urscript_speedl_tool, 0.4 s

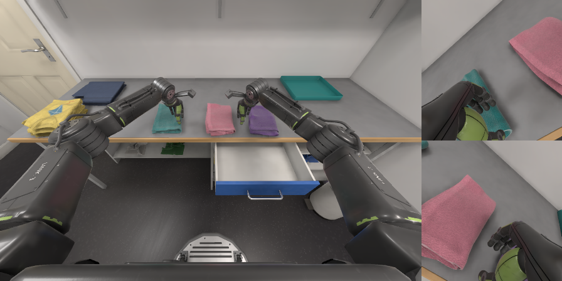R 156 476 565, -1 99 -13, -1 13 99, 45, tips 15 17 125, 21 77 126, 4 77 125, -13 77 122, -28 80 109. L -159 474 564, 1 99 -13, 1 -13 -99, 44, tips 15 -17 124, 21 -76 126, 4 -77 126, -12 -77 121, -28 -79 109. Base. Head 0 49. Camera 1354, 0 75 66, 100 0 0

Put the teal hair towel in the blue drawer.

speedl(in_tool([-0.004, -0.005, -0.002, -0.01, 0.00, 0.00]), a=5) # right
rq_move(137) # right
set_thumb([0.000, 0.000, 0.000]) # right
set_index([0.000, 0.000, 0.000]) # right
set_middle([0.000, 0.000, 0.000]) # right
set_ring([0.000, 0.000, 0.000]) # right
set_little([0.000, 0.000, 0.000]) # right
speedl(in_tool([0.004, 0.005, -0.003, 0.01, 0.00, 0.00]), a=5) # left
rq_move(137) # left
set_thumb([0.000, 0.000, 0.000]) # left
set_index([0.000, 0.000, 0.000]) # left
set_middle([0.000, 0.000, 0.000]) # left
set_ring([0.000, 0.000, 0.000]) # left
set_little([0.000, 0.000, 0.000]) # left
set_base([0.029, 0.017, 0.000])
set_head([0.00, 0.00])
